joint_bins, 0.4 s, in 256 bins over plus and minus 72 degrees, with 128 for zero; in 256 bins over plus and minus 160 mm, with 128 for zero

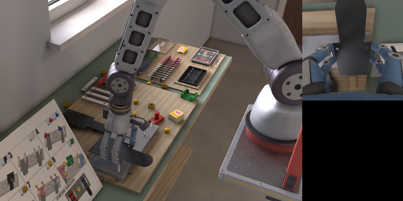R joints -22 39 125 1 15 -68, 666 164 82, 0 0 -100, 2 100 0, 85, tips 18 -51 147, 18 50 147, -18 50 147, -18 -50 147. Torso joints 462. Camera 245 1003 899, 30 -77 -56, -91 -40 6

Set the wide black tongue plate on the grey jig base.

128 128 128 128 128 128 141 128 128 128 128 128 128 128 128 128 128 128 128 128
